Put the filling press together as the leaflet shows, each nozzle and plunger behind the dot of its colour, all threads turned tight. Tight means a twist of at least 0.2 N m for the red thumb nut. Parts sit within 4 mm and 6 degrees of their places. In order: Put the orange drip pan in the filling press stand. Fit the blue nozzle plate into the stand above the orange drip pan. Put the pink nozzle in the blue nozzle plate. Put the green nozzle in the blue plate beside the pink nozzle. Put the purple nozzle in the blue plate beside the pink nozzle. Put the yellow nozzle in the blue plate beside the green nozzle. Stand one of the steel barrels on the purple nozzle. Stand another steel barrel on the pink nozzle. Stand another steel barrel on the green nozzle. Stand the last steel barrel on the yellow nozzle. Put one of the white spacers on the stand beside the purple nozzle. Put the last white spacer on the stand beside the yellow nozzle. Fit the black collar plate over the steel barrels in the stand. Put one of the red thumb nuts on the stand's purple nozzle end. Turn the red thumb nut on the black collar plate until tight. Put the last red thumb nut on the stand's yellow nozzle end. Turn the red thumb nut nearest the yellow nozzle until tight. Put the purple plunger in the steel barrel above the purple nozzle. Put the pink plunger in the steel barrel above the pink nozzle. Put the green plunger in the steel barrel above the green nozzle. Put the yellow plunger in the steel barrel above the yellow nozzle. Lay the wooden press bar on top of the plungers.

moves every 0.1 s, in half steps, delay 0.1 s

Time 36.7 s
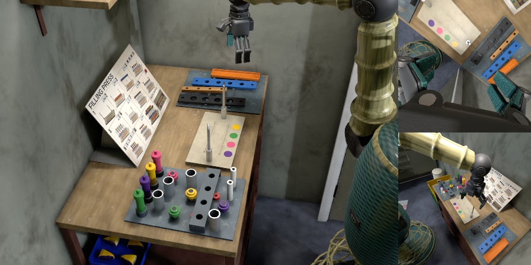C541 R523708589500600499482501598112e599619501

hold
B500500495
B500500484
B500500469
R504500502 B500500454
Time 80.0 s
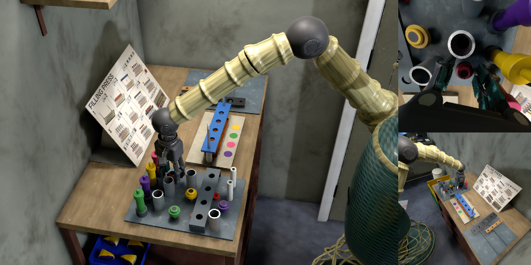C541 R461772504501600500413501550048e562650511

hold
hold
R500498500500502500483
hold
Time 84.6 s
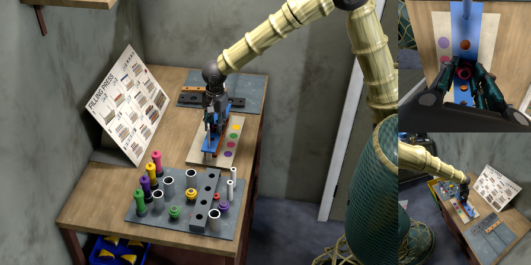C541 R500760550500600499414500550035e595629540

R500504500
hold
hold
R500500500
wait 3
R500500500500500500510
hold
hold
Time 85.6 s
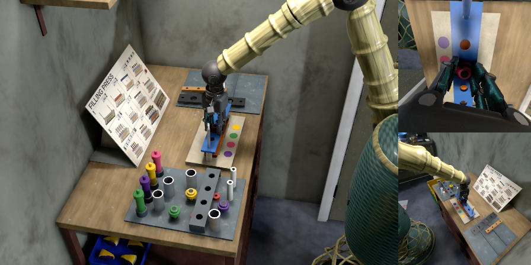C541 R500760551500600499414500551041e595630540

hold
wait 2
R501476498
R501450498
R501420498
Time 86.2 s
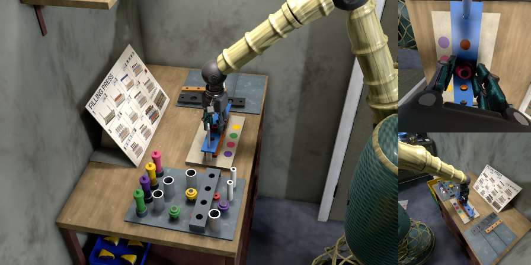C541 R500759551500600499414501550045e596629540

R499404497
R496402491
R491410479
R482436454498502499500e508492464
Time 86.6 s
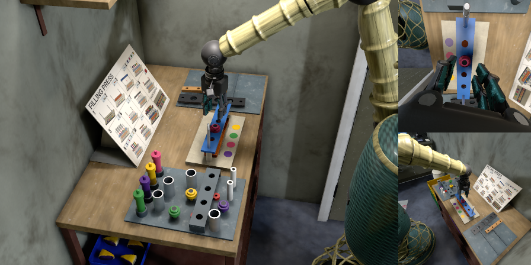C541 R500739550500600499414500550045e605625539

R470464429498504499503e486498450
R463488412501506498500e472506446
R460504406501506498500e464510444
R460514404500506500500e460512443
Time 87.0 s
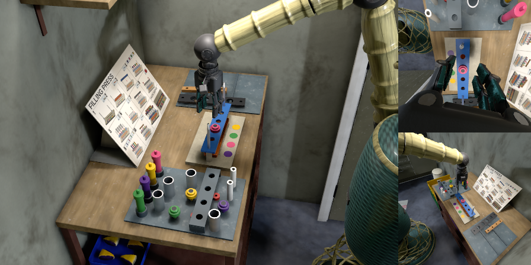C541 R494729536500600499415501553048e604624529

R459516403e462514444
R460520404499504502500e459518444
R461526407497506501500e458522446
R462536410498506499500e453526468
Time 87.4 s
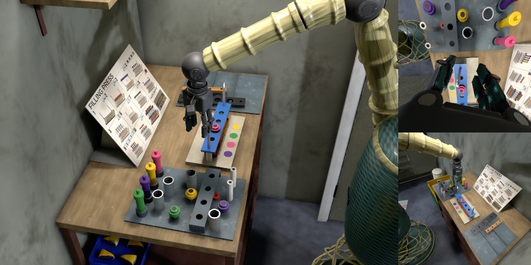C541 R485733515500600500417500556048e595628516

R463542412500504500500e451528485
R465550418499504502500e448528495
R466554419499506502500e445532500
R465556418e441538505
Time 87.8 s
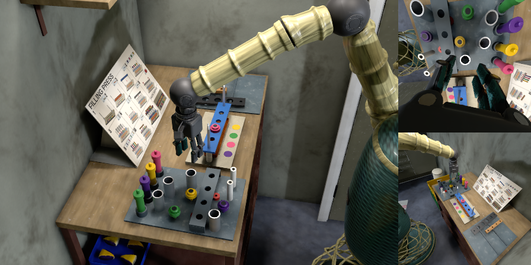C541 R477742495501600499420501559048e584634510

R465558420500504500500e442540494
R467556421499506502500e442542494
R468552424e447542485
R474544438497504501500e456538488
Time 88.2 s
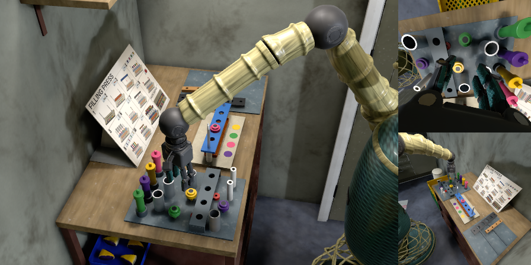C541 R469754477501600500422501563048e571643509

R482534454e463530501
R488522471e476520503
R492512485e488512496
Re496506495
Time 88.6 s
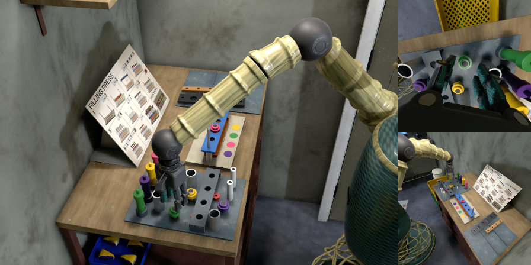C541 R464762467501600499423501564048e563650507

R499500497
hold
hold
hold
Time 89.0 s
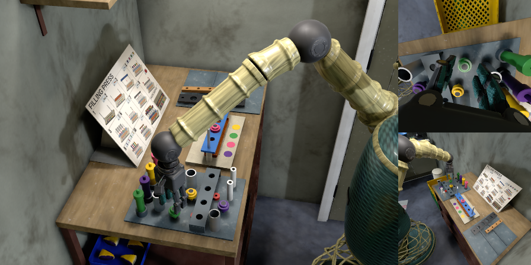C541 R464763465500600499423501564048e562650506

hold
hold
R500520500502502501500
R502538501e482514508
R500540500e477516522
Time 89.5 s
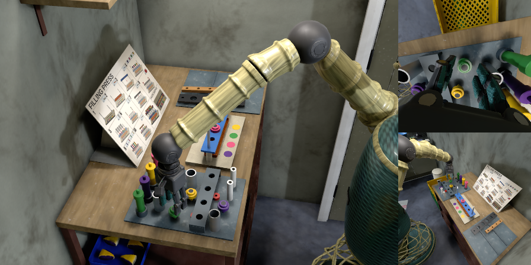C541 R464766465500600499424500565048e562651506

R499530502e482514520
R502520501e491510509
R503514499e495506502
Re498502499
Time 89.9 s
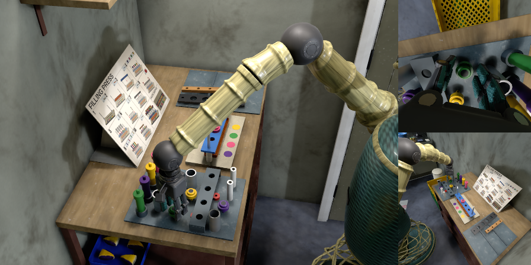C541 R464771466500600499424500565048e558654509

R500502500
R500500500500500500482
hold
hold
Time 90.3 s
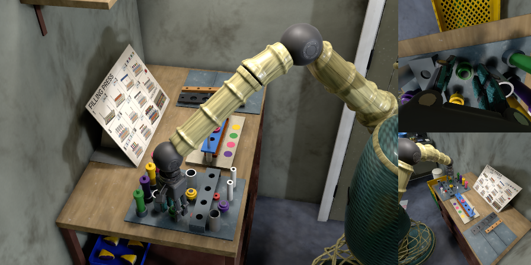C541 R464772465500600499424500565042e558654509

hold
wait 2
R502474501
R504446509500498500500
R513426527
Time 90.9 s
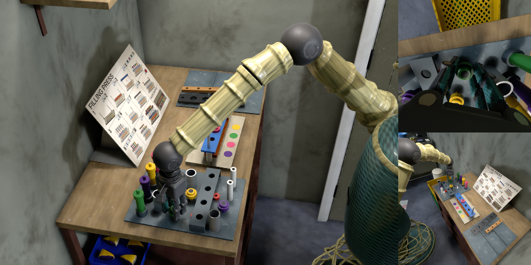C541 R464772466500600499424501565035e559653509

R520420547500498500500
R525422563500496500500
R528428574
R530432575501496498500
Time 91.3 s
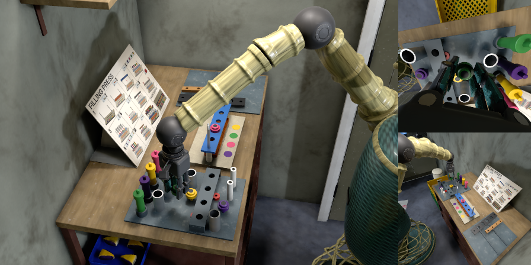C541 R468754475499600499422500563035e568644517

R530434575501496498500
R529432577501496498500
R531432578501496498500
R531436578500496500500
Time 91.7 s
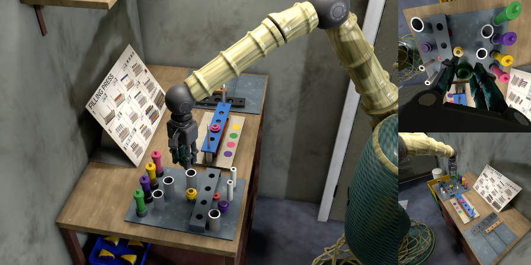C541 R475738492500600499420500560035e580637530

R531438578500496500500
R533448583501496498500
R536462590501496498500
R538478595501496498500
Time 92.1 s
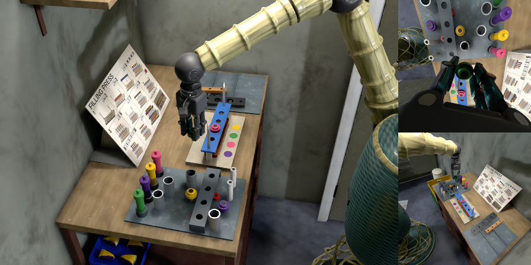C541 R482725510499600499418500558035e592631543

R540494596501496498500
R537508597502494501500e541502567
R538518595502494501500e540506569
R540522596501496498500
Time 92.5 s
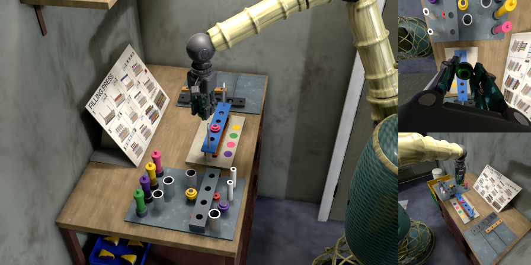C541 R490723528500600499417500555035e602630557

R539526593501496498500
R536536590501496498500
R534548584500496500500
R526564566502496501500
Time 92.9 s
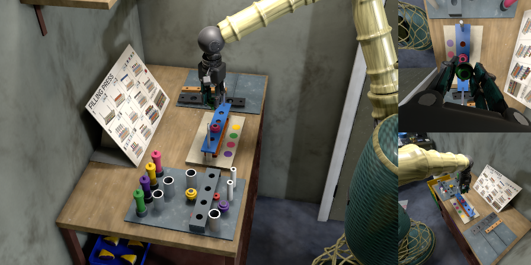C541 R498729550500600499415500552035e611633571

R519576544
R508572523
R502558508
R502540501
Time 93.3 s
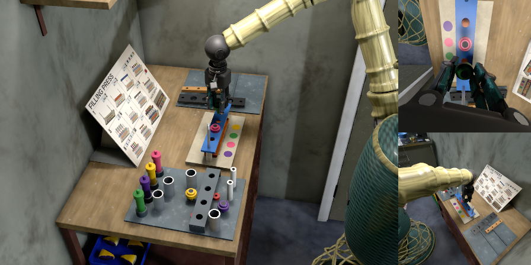C541 R503745563500600500413500550035e611636578

R500522500
hold
R501502498
hold
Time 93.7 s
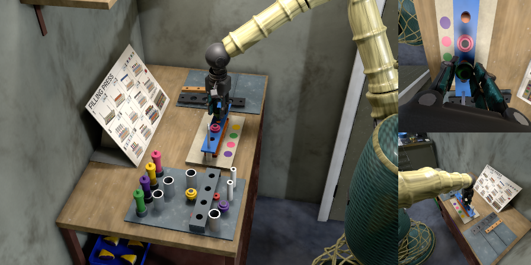C541 R504751563500600500414500550035e608637579

hold
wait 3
R499518497498500499500
R500536496
R499540497
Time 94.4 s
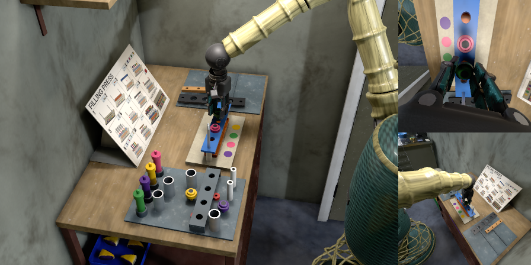C541 R504753563500600499414500550035e608638579

R501530498
R501518498499500502500
R500512500
hold
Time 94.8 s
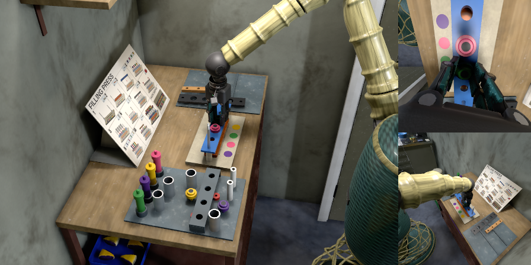C541 R504760563500600499414500550035e604640580

R500504500
hold
hold
R500500500
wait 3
R500500500500500500510
hold
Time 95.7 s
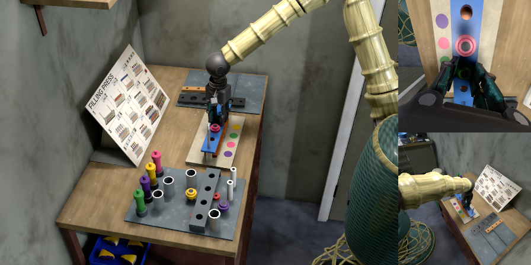C541 R504760563500600499414500550035e604640580

hold
hold
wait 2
R501476498
R501452498
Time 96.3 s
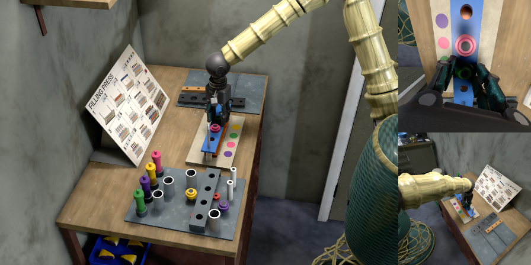C541 R504760563500600499414500550045e604640580

R501432494
R500424484500498500500
R498434456500496500500
R499448429500494500500
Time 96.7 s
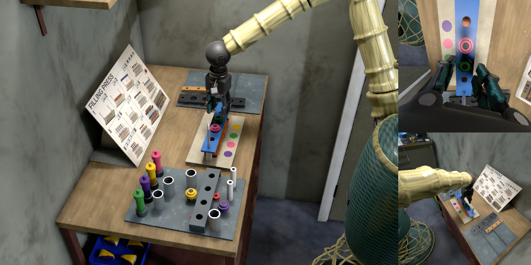C541 R504749562499600499413500550045e610636578

R499454413501492498500
R500456407501492498500
R501456405500494500500
R499458404500494500500
